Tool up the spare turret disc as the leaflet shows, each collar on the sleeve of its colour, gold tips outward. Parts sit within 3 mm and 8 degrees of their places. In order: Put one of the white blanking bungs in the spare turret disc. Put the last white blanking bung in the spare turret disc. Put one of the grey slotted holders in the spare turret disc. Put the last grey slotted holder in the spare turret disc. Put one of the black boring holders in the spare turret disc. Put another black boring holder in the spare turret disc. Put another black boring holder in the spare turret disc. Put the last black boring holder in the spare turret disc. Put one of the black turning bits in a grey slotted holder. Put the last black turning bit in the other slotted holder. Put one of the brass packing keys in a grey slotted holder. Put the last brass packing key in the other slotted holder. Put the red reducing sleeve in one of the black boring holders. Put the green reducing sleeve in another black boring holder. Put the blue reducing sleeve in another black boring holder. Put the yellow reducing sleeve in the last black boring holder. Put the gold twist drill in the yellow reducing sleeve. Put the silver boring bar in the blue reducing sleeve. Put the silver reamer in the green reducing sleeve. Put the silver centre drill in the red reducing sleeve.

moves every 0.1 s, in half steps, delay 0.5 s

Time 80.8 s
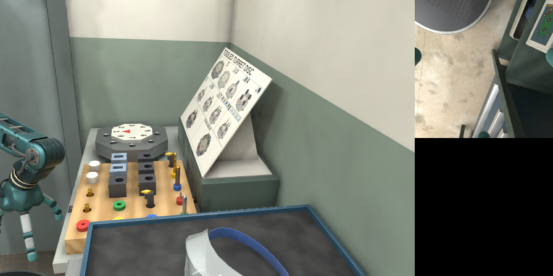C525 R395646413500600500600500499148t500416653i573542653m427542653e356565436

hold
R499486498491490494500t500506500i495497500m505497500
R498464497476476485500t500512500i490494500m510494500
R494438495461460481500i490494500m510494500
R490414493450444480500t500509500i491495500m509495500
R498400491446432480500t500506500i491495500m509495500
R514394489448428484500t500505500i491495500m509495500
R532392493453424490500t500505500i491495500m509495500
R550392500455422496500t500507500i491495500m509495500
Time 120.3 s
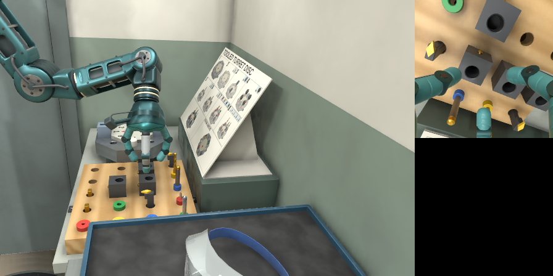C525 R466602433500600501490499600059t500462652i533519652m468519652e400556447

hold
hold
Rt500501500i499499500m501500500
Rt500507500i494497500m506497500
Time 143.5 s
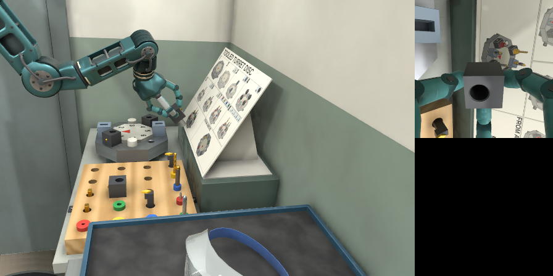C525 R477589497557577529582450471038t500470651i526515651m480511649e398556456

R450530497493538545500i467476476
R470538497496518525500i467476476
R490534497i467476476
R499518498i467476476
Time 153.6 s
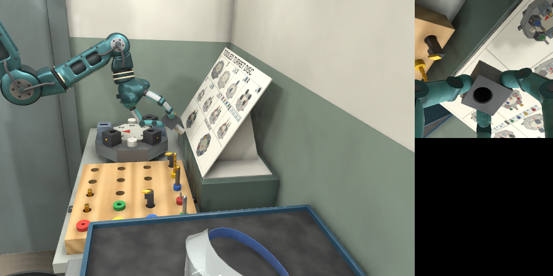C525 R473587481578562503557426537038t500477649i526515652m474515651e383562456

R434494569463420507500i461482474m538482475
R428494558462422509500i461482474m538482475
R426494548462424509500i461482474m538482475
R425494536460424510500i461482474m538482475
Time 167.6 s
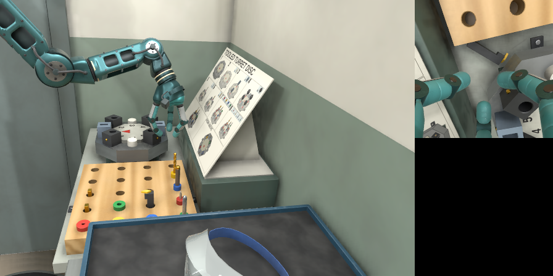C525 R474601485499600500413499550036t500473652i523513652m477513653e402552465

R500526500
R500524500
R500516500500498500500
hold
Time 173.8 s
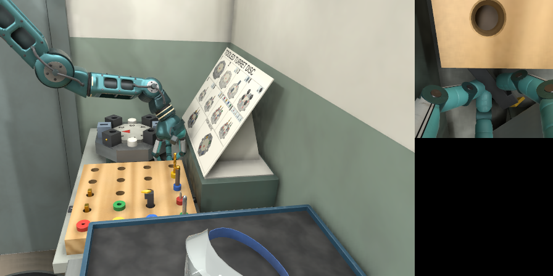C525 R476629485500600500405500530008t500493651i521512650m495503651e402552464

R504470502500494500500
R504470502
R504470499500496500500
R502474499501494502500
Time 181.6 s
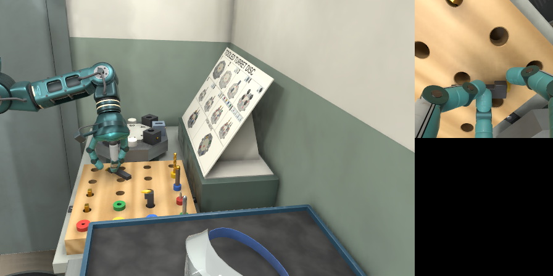C525 R441614448500600501463500593016t500493651i532519652m496503650e371566446

Ri493496500m493504500
Ri491495499m492505501
Ri491495498m491505501
Ri491495498m491505502
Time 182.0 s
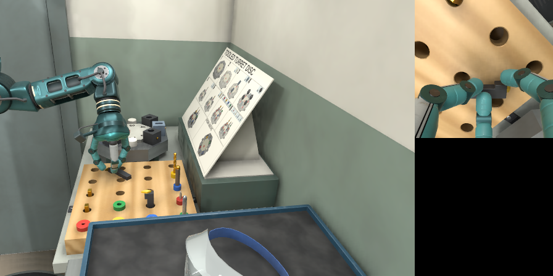C525 R441614448500600501463500593018t500490652i526515655m490506650e371566446

Ri493496498m490506502
Rm490506501
Rm491505501
Rm492504500
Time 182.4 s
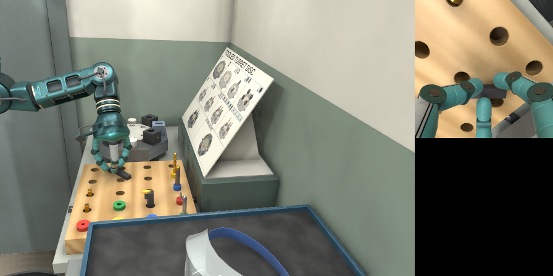C525 R441614448500600501463500593017t500490652i517510655m482510650e371566446

hold
hold
hold
hold
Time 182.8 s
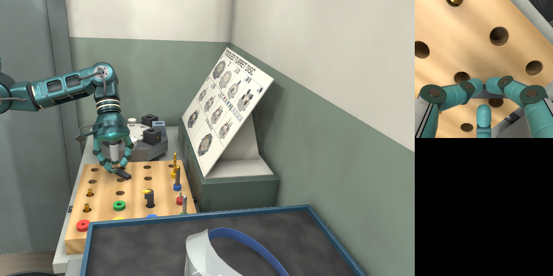C525 R441614448500600501463500593020t500490652i510506653m471517652e371566446

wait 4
R500506500
R500512500
R500514500498502501500
R499512498
R502510499
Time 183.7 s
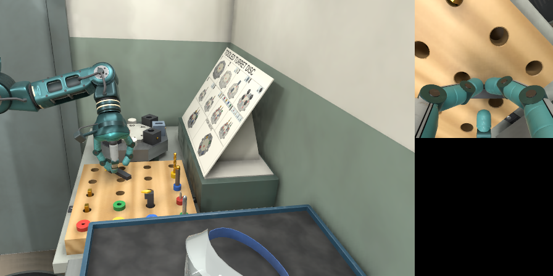C525 R441614448500600501463500593024t500490652i509505653m465520652e371566446

R499510498
R500506500
hold
hold
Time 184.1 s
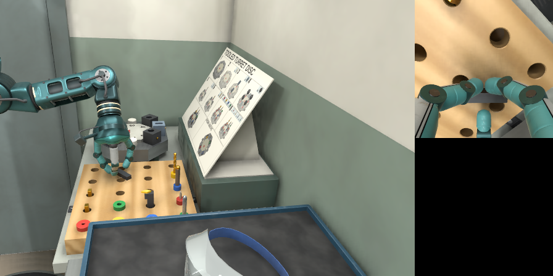C525 R441617448500600500463500593024t500490652i509505653m465520652e371566446

hold
hold
Ri499500499
hold
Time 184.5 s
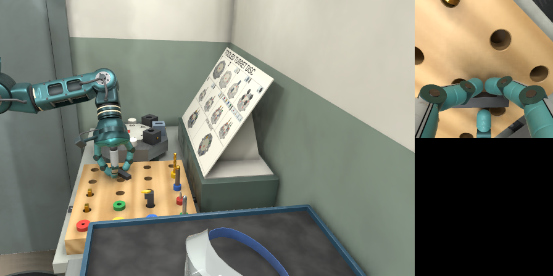C525 R441618448500600500464500593024t500490652i509505653m465520652e371566446

R502500499
hold
Ri501500501
Rm502499500
Rm504498500
hold
Rm504498500
Rm504498500
Rm504498500
Rm504498500
Rm504498500
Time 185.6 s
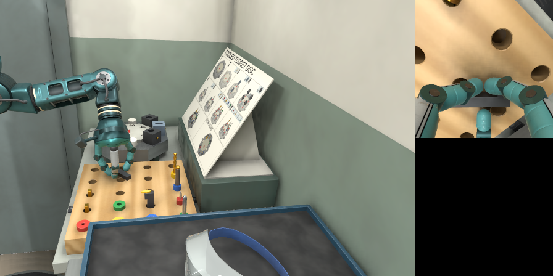C525 R441618448500600500464500593024t500490652i509505653m465520652e371566446

R500498500m504498500
R500488500i499499500m501500500
R500478500t500505498i492495496m507496498
R500472500t500513493i483490489m516491493
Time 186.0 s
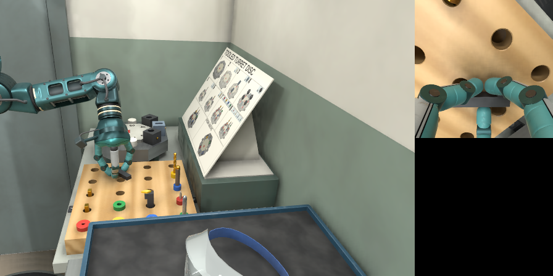C525 R441618448500600500464500593019t500490652i509505653m472516652e371566446

R500470500t500520488i476486481m524486487
R500470500t500498501i503502501m498501502
R500470500t500496502i504503502m495503506
R500472500m492504508
R500476500
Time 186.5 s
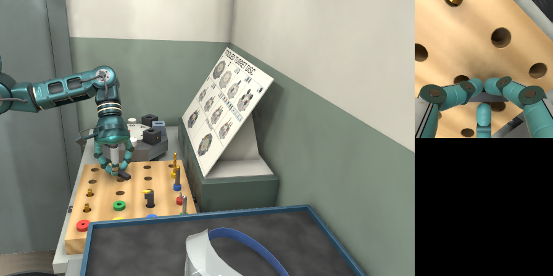C525 R441616448500600500463500593017t500490652i508505653m474515652e371566446

R500486500m504498500
Rm505497500
Rm505497500
Rt500501500m504497500
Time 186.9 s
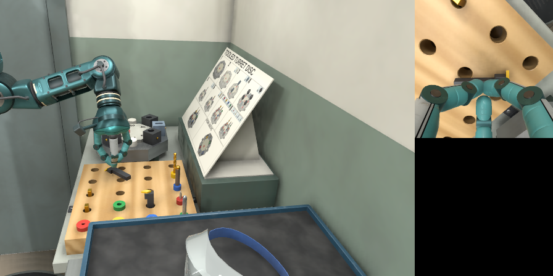C525 R441610448500600500463500593003t500492651i506503651m488507647e372565447

Rm494503499
Rm494503499
hold
Rm493504500
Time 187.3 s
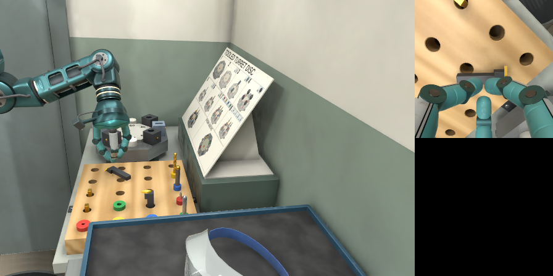C525 R441606448500600500464500593009t500489653i509505652m485509653e373565447

Rm493504500
Rm492504500
Rm491505501
Rm491505501
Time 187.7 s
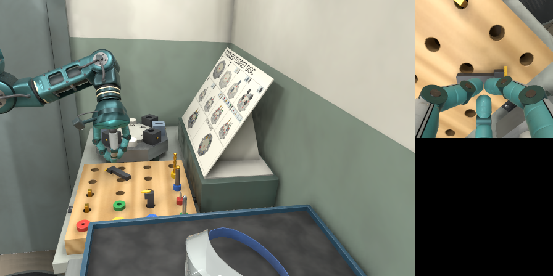C525 R441606448500600500464500593009t500490653i509505652m484509652e373565447

Rm491505501
Rm493504500
hold
hold
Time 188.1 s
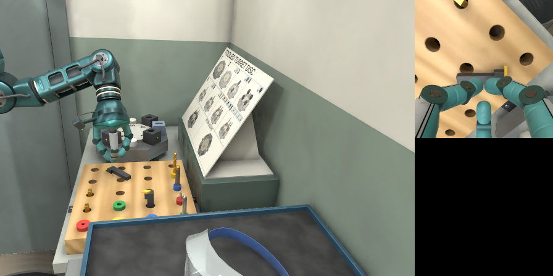C525 R441606448500600500464500593014t500490653i509505652m477513652e373565447

hold
R500512500
R497524500
R497528500
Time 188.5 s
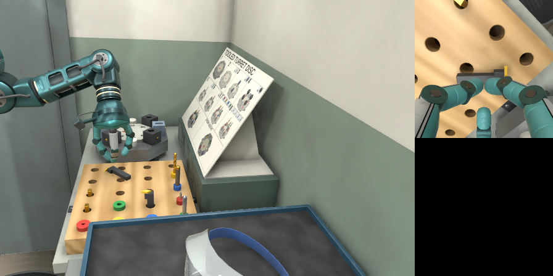C525 R441606448500600500464500593022t500490653i509505652m467519653e373565447

R499528498
R499530498
R499530498
R499528498
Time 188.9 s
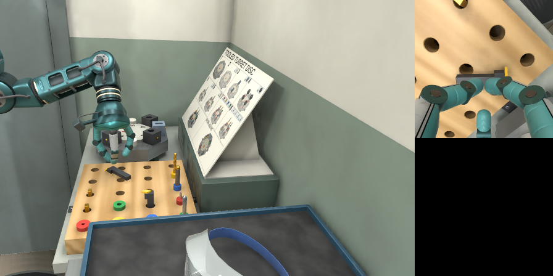C525 R441608448500600500464500593024t500490653i509505652m465520652e373565447

R500524500
R498514501
R498504501500498500500
R500500500
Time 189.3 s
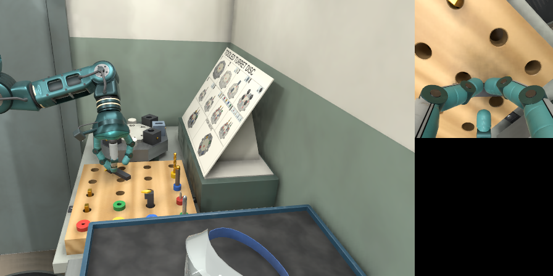C525 R440614447500600500463500593024t500490653i509505652m465520652e371566447

Rt500499499
Rt500503500i498499500m502499500
Rt500505500i496497500m504498500
Rt500504500
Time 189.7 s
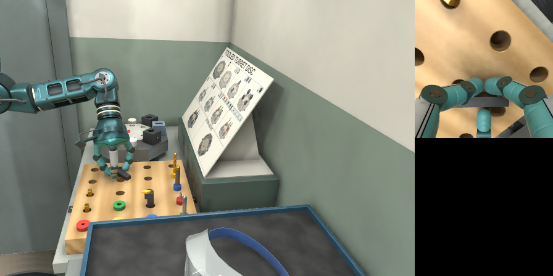C525 R440618447500600500464500593024t500490653i509505652m465520652e371566446

Rt500504500i496498500m504498500
Rm504498500
Rm504498500
Rm504498500
Rm504498500
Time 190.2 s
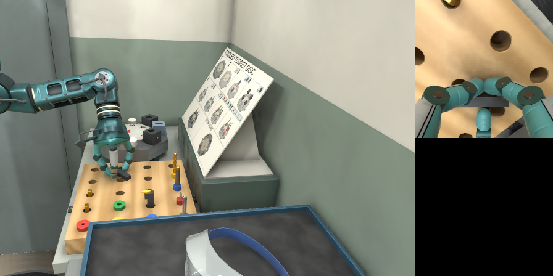C525 R440618447500600500463500593021t500492653i508505653m466520652e370566446

Rm504498500
Rt500507497i492496496m504497499
Rt500515492i482490488m514492494
Rt500522486i473485479m523487488
Rt500523484i471483476m524486486
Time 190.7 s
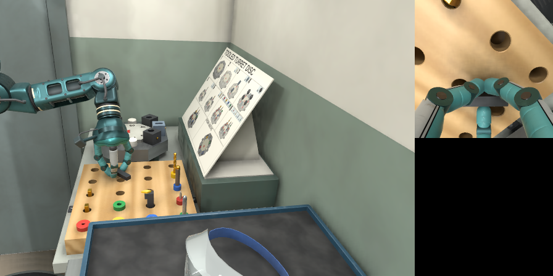C525 R440618447500600500463500593015t500493654i507504654m472516652e371566446

Rt500524485m522487488
Rt500523485
hold
hold
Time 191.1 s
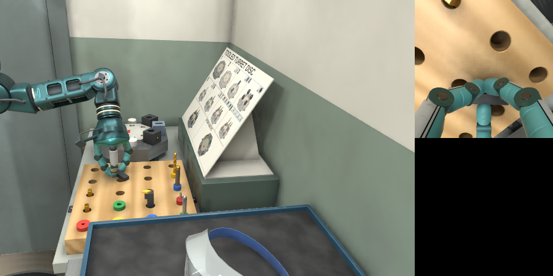C525 R440618447500600500463500593009t500494653i506504654m477513651e371566446

hold
R500488500
R500476500
R500468500
R500464500
R500466500
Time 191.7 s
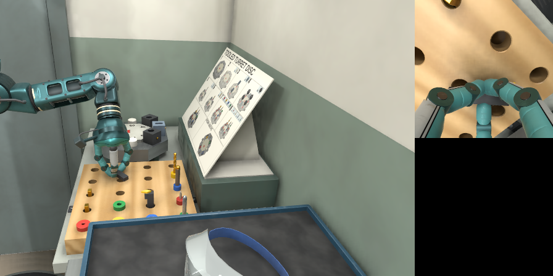C525 R440618447500600500463500593007t500495653i506503653m479512650e371566446

R500472500
R500484500
hold
hold
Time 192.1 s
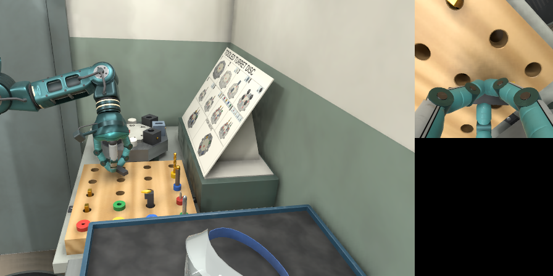C525 R440614447500600500463500593007t500495653i506503653m479512650e371566446

R499496498510506497500
R496492495522514496500
R491494492533520498500
R488498491539524499500
